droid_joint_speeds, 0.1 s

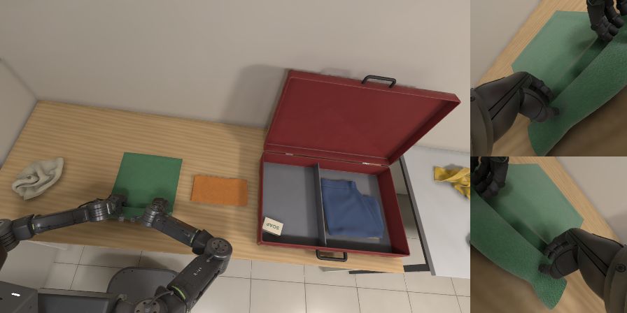R joints 43 36 -80 105 22 -70 70, 451 -90 806, -14 -1 -99, 99 9 -14, 18, tips 12 24 104, 18 55 106, 4 55 105, -11 55 102, -23 55 92. L joints 41 32 -77 104 20 -72 68, 450 71 806, -14 2 -99, -98 10 15, 18, tips 13 -24 104, 18 -55 105, 3 -55 105, -11 -53 102, -23 -55 92. Torso joints 787. Base. Camera 181 -328 1965, 45 -7 -89, 7 -99 12

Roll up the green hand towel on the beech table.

[-0.14, 0.05, -0.02, 0.10, -0.53, 0.08, 0.22, 0.63, -0.002, -0.048, 0.000, 0.002, 0.044, 0.002, 0.003, 0.045, 0.001, -0.001, 0.041, 0.002, 0.000, 0.044, 0.000, -0.13, 0.06, -0.03, 0.11, -0.53, 0.10, 0.22, 0.66, 0.000, 0.041, -0.002, 0.001, -0.045, 0.000, 0.000, -0.047, 0.000, 0.000, -0.047, 0.000, -0.001, -0.042, 0.000, 0.000, 0.000, 0.000, 0.00]
